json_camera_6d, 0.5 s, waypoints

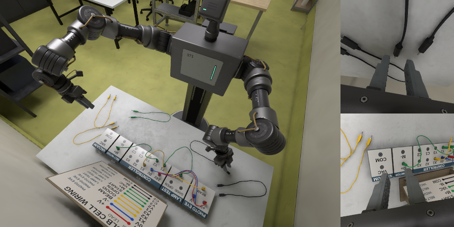R -395 -37 739, 36 56 75, 88 7 -47, 26. L 328 312 876, 38 79 48, 71 -58 39, 26. Base. Camera 946, 3 -53 -84
{"right": {"position": [-0.395, -0.037, 0.739], "rotation": [0.313, -0.825, 0.471, 0.880, 0.065, -0.470], "gripper": 0.026}, "left": {"position": [0.328, 0.312, 0.876], "rotation": [-0.589, -0.195, 0.784, 0.714, -0.579, 0.393], "gripper": 0.026}, "base": [0.000, 0.000, 0.000]}

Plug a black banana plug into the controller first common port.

{"right": {"position": [-0.395, -0.036, 0.739], "rotation": [0.312, -0.825, 0.471, 0.880, 0.065, -0.470], "gripper": 0.026}, "left": {"position": [0.339, 0.340, 0.896], "rotation": [-0.589, -0.195, 0.784, 0.715, -0.578, 0.393], "gripper": 0.026}, "base": [0.000, 0.000, 0.000]}
